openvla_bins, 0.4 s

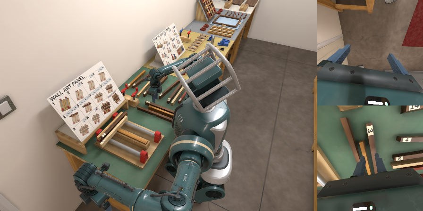R -25 -44 1469, -1 73 68, 43 -61 66, 28. L -232 373 815, -1 73 69, 78 43 -45, 110. Base. Camera 1059, 1 -73 -68

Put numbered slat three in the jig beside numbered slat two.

133 126 135 127 134 133 66 128 128 128 128 128 128 255 128 128 128
